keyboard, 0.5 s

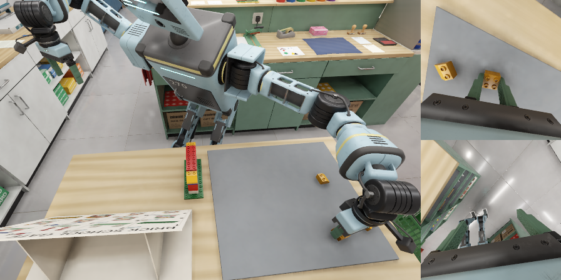R -534 405 702, 0 100 0, -87 0 49, 110. L 374 600 202, -1 100 -1, -95 -1 -31, 31. Base. Camera 625, 0 73 68, 100 0 0

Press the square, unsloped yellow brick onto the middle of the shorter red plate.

L> a3 r36 w2 x30
